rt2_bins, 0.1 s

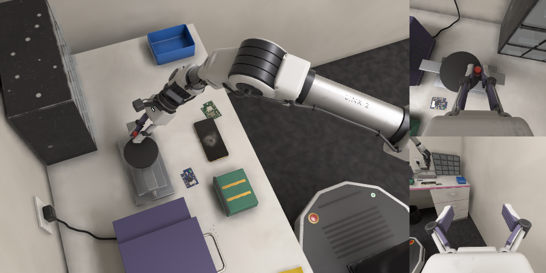R 621 -362 289, 47 88 -7, 88 -45 18, 96. L 471 777 148, -11 71 -69, 99 16 0, 15. Camera -69 810 1139, 42 -19 -89, -36 -93 3

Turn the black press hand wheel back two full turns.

0 128 128 128 128 128 128 0 128 129 128 128 128 128 224
